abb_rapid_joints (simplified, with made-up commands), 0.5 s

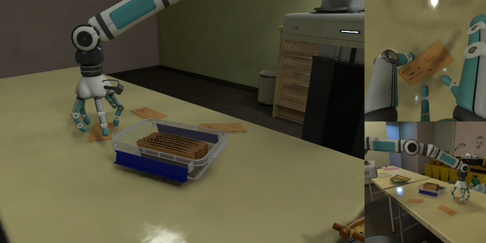R joints 16 84 33 0 63 2, 768 -208 31, 1 0 -100, 95 -33 0, 81, tips 0 -49 147, 112 -37 129, 28 39 147, -29 39 147, -113 -37 129. Torso joints 712. Camera 875 628 357, -39 -84 -38, -90 43 -3
MoveAbsJ [16.5,83.7,32.9,0.2,63.1,2.5], v10, fine, tool0;
g_MoveTo 81.5;
Set_thumb [0.0,-48.7,146.8];
Set_index [112.5,-36.6,129.3];
Set_middle [28.5,39.4,146.6];
Set_ring [-28.9,39.5,146.6];
Set_little [-112.8,-36.8,129.0];
Set_torso [712.1];

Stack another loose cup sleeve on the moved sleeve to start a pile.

MoveAbsJ [16.6,86.3,29.9,0.2,63.4,2.3], v40, fine, tool0;
g_MoveTo 81.8;
Set_thumb [0.0,-48.3,146.3];
Set_index [111.7,-36.8,130.1];
Set_middle [28.2,39.3,146.6];
Set_ring [-29.0,39.1,146.5];
Set_little [-112.2,-36.2,129.7];
